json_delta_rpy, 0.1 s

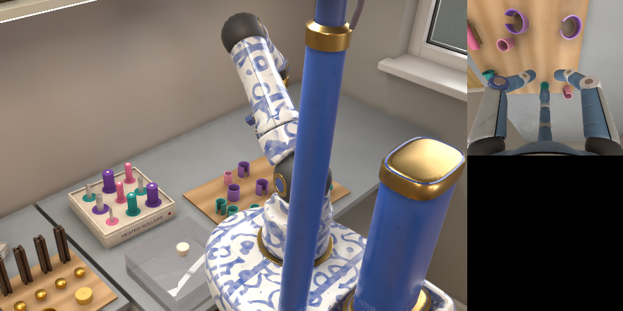R 423 -346 893, -5 -1 -100, 78 -63 -3, 36, tips 0 -26 147, 23 12 146, -22 13 147. Base. Camera -419 674 1750, 58 -59 -56, -70 -71 2

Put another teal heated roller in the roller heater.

{"arm": {"position": {"x": -5.7, "y": -22.4, "z": -2.9}, "rotation": {"roll": 0.4, "pitch": -0.5, "yaw": 0.0}, "grip": 0.26}}
